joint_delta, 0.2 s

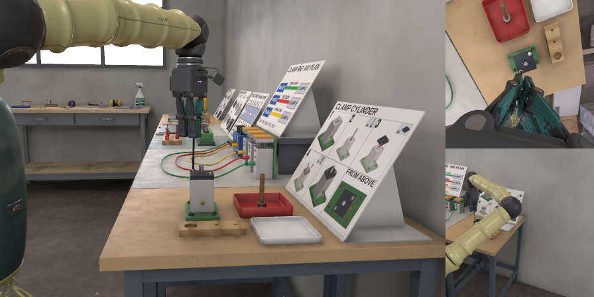R joints 126 26 82 99 -57 -93 -84, 644 30 201, -1 -1 -100, -42 -91 1, 4. Torso joints 425. Camera 810 -923 315, -9 98 -16, 100 9 1

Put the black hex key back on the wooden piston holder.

R498500508497499492456496
